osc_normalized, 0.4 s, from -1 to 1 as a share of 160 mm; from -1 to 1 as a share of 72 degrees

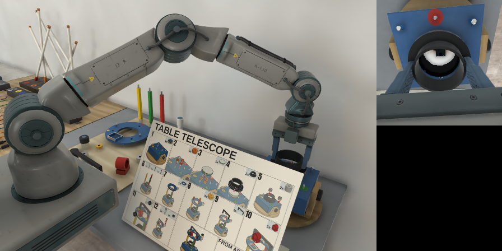R 551 -437 152, 0 0 -100, 6 -100 0, 76. Base. Camera -198 -623 619, 72 53 -45, 60 -80 1

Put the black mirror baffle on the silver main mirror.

[-0.002, -0.002, -0.053, 0.000, 0.000, 0.000, -0.23, 0.000, 0.000, 0.000]
